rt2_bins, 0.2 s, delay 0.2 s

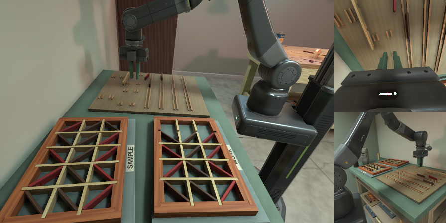R 657 83 73, -1 0 -100, -100 -6 1, 16. Camera 388 796 368, 13 -84 -53, -98 -20 8

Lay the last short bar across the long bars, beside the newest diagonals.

0 145 114 125 127 128 138 219
